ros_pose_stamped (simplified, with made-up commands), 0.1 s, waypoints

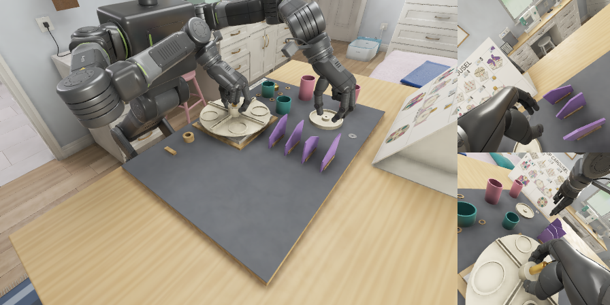R 416 -2 959, 0 1 -100, 96 27 0, 32, tips 14 21 124, 24 68 126, 6 68 125, -10 43 56, -22 41 51. L 671 69 990, 0 0 -100, -100 0 0, 26, tips 15 -26 125, 24 -67 126, 6 -67 125, -10 -40 66, -21 -39 59. Base. Camera 839 -500 1341, -51 55 -66, 76 65 -5
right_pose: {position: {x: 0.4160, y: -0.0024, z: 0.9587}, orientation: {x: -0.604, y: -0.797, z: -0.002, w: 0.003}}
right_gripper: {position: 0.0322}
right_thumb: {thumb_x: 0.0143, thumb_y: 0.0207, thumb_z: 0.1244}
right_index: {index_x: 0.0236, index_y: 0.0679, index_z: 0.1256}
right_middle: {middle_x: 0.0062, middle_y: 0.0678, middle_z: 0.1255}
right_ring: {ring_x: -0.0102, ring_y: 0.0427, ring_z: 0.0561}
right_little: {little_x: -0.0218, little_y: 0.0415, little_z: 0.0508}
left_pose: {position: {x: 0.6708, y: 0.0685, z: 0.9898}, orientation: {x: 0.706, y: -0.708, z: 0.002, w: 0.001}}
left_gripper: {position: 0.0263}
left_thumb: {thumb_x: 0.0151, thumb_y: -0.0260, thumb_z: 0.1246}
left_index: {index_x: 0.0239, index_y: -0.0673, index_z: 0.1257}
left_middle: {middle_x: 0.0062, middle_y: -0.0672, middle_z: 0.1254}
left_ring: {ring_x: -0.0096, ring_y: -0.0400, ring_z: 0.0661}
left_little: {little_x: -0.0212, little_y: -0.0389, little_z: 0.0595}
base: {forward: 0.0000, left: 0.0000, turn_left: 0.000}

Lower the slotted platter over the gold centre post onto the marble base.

right_pose: {position: {x: 0.4159, y: -0.0028, z: 0.9604}, orientation: {x: -0.606, y: -0.795, z: 0.002, w: 0.001}}
right_gripper: {position: 0.0173}
right_thumb: {thumb_x: 0.0133, thumb_y: 0.0208, thumb_z: 0.1244}
right_index: {index_x: 0.0236, index_y: 0.0667, index_z: 0.1255}
right_middle: {middle_x: 0.0062, middle_y: 0.0667, middle_z: 0.1254}
right_ring: {ring_x: -0.0106, ring_y: 0.0422, ring_z: 0.0558}
right_little: {little_x: -0.0214, little_y: 0.0415, little_z: 0.0507}
left_pose: {position: {x: 0.6707, y: 0.0573, z: 0.9947}, orientation: {x: 0.706, y: -0.708, z: 0.000, w: 0.000}}
left_gripper: {position: 0.0267}
left_thumb: {thumb_x: 0.0151, thumb_y: -0.0256, thumb_z: 0.1248}
left_middle: {middle_x: 0.0062, middle_y: -0.0678, middle_z: 0.1254}
left_ring: {ring_x: -0.0097, ring_y: -0.0399, ring_z: 0.0660}
left_little: {little_x: -0.0210, little_y: -0.0398, little_z: 0.0588}
base: {forward: -0.0004, left: 0.0000, turn_left: 0.000}
